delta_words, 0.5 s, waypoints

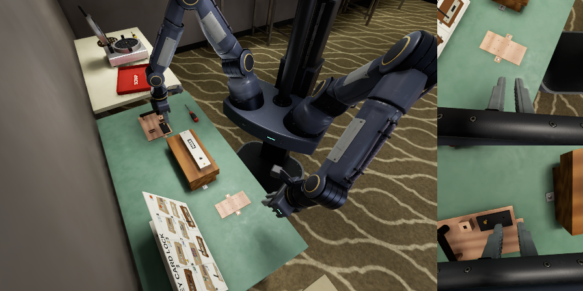R -254 689 756, 0 100 0, 37 -1 -93, 22. L 147 630 312, -38 86 33, 65 0 76, 13. Base. Camera 783, -1 76 65, 100 1 0

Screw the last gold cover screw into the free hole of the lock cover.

R left 32 down 39 away 46 ccw 22 L right 0 B500500500
